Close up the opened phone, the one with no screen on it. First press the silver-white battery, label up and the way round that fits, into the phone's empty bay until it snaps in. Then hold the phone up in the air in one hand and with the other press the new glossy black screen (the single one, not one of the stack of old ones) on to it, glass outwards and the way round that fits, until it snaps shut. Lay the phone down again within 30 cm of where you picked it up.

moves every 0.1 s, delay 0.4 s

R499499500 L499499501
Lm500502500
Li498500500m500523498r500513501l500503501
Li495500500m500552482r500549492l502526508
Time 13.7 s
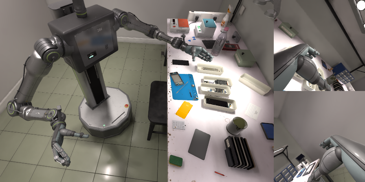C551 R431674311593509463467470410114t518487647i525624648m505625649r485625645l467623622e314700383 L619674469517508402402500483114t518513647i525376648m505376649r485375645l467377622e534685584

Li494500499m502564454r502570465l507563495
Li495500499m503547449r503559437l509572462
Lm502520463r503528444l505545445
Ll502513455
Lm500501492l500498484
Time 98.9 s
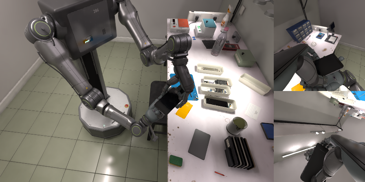C551 R539642351525404491572512568114t518463631i525633644m505632645r485631642l467627620e433680386 L539640352462591484432485572045t520488648i518403649m508447574r488449566l474450561e520645440

Ri500471508m501479505l500495503
Rt495532508
hold
R500498501499499499500
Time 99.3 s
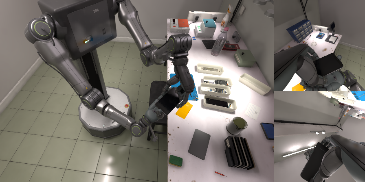C551 R539642351526404491572512568114t520471639i525633643m504633645r485633641l467626620e433680386 L539640352462591484432485572045t519488648i518403649m508447574r488449566l474450561e520645440

Rt500535507i500486504m500477502r500497501l500499501 Lt504480498i501516498
R500497503t500532506i500493503m500480502r500499501l500496502 Lt506486499i501508500
Rt501524505i500498501r500493502l500494504 Lt507490499i501505500
Rt500517504i500503499m499494501r500493502l500494503 Lt507494500i501502500
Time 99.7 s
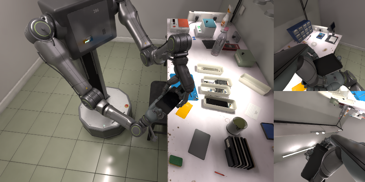C551 R539642351526404491572512568114t519479642i525611650m505630647r485628642l467622623e433680385 L539640353462591484432484572041t515486648i518409648m508447574r488449566l474450561e520645440

Rt499509502i500511497m499501500r500498500l500501500 Lt506496500i501501500m500500501r500500501l501501501
Rt499497498i500522494m499512497r500510496l500510494 Lt504497500i501501500m500500503r500500503l501501502
Rt499487495i500526492m499514497r500514495l500517490 Lt502494500i501504500m500501503r500501503
Rt500487495i500520493m499515496r500513495 Lt501490500i502509500r500500501
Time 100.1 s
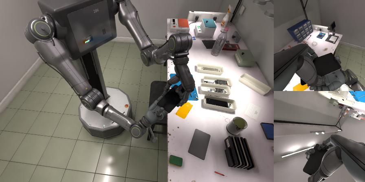C551 R538643350526404492572513568103t519489646i525603652m506615649r486622645l467618625e433680385 L540640353463592485432484571042t515487648i517407649m508447574r488449566l474450561e520644440

Rt500489496m500514495 Lt501488499i502512499m500500499r499500499l500500499
Rt500496498m500509496l499504497 Lt500489499m500499498r499499498
Rt500499500m500503499 Lt500488499i501512499
Lt500491500i500509500
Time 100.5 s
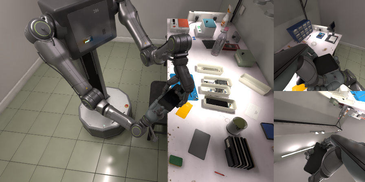C551 R539642351525404492572513569114t518483643i525628645m505626646r485631641l467626620e433680385 L539641352462591484432484572041t519486648i517405649m508447577r488450569l474451562e520645440

Rm500498501l500501499 Lt500493500i500506500
Lt501495500i500505500m500500501r500500501
Lt501496500i500504500m500501502r500501502l501501502
Lt501496500i500503500m500501504r500501503l501501503
